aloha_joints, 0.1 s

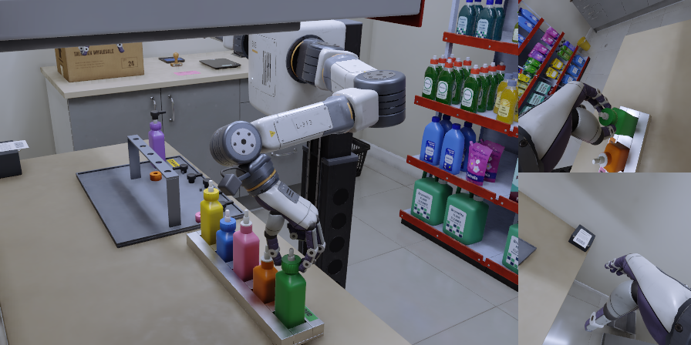R joints 94 85 -67 109 -96 81 -156, 492 -434 325, 0 0 -100, 100 0 0, 96, tips 15 -12 123, 21 106 124, 4 106 125, -13 107 122, -28 104 102. L joints 98 79 -105 76 68 -111 134, 399 671 148, 0 0 -100, 78 -62 1, 27, tips 16 -25 125, 24 -67 125, 6 -66 125, -10 -40 66, -21 -39 59. Torso joints 751. Base. Camera 792 1346 640, -40 -83 -39, -90 43 1
[1.708, 1.380, -1.825, 1.322, 1.183, -1.929, 2.346, 0.28, 0.016, -0.025, 0.125, 0.024, -0.067, 0.125, 0.006, -0.066, 0.125, -0.010, -0.040, 0.066, -0.021, -0.039, 0.059, 1.640, 1.475, -1.177, 1.903, -1.679, 1.418, -2.716, 1.00, 0.015, -0.012, 0.123, 0.021, 0.106, 0.124, 0.004, 0.106, 0.125, -0.013, 0.107, 0.122, -0.028, 0.104, 0.102, 0.751, 0.000, 0.000, 0.000]

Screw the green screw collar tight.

[1.715, 1.498, -1.811, 1.526, 1.027, -1.792, 2.056, 0.10, 0.017, -0.041, 0.120, 0.023, -0.058, 0.122, 0.006, -0.060, 0.122, -0.010, -0.040, 0.063, -0.021, -0.039, 0.056, 1.641, 1.475, -1.176, 1.904, -1.679, 1.419, -2.715, 1.00, 0.015, -0.012, 0.123, 0.021, 0.106, 0.124, 0.004, 0.106, 0.125, -0.013, 0.107, 0.122, -0.028, 0.104, 0.102, 0.751, 0.000, 0.000, 0.000]
